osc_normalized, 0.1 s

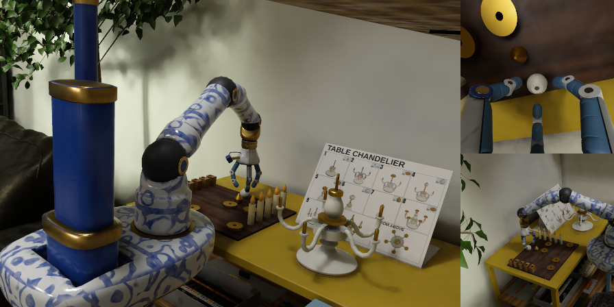R 637 182 59, 0 -1 -100, 69 73 0, 57, tips 0 -37 146, 32 18 147, -32 19 146. Base. Camera -631 -772 582, 75 62 -25, 65 -76 7

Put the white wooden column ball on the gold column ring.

[-0.001, 0.001, -0.049, 0.000, 0.000, 0.000, 0.19, 0.000, 0.000, 0.000, 0.000, 0.000, 0.000, 0.000, 0.000, 0.000, 0.000, 0.000, 0.000]
